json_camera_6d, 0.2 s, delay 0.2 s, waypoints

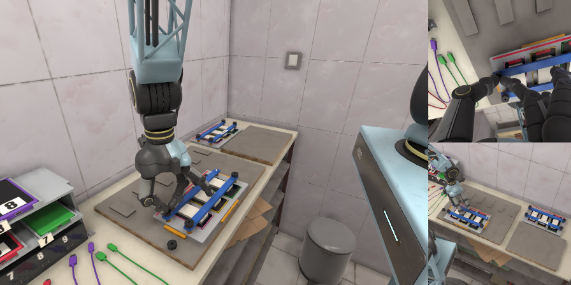R -114 151 538, 0 90 43, 77 -27 58, 0, tips 0 -13 176, 30 108 169, 0 10 178, -30 108 169. Camera 447, 1 -90 -43
{"arm": {"position": [-0.114, 0.151, 0.538], "rotation": [-0.641, -0.335, 0.690, 0.767, -0.274, 0.580], "gripper": 0.000, "thumb": [0.000, -0.013, 0.176], "index": [0.030, 0.108, 0.169], "middle": [0.000, 0.010, 0.178], "ring": [-0.030, 0.108, 0.169]}}

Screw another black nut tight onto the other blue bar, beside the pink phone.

{"arm": {"position": [-0.114, 0.153, 0.538], "rotation": [0.025, -0.438, 0.899, 1.000, 0.016, -0.020], "gripper": 0.000, "thumb": [0.000, -0.016, 0.176], "index": [0.030, 0.121, 0.160], "middle": [0.000, 0.013, 0.178], "ring": [-0.030, 0.121, 0.160]}}
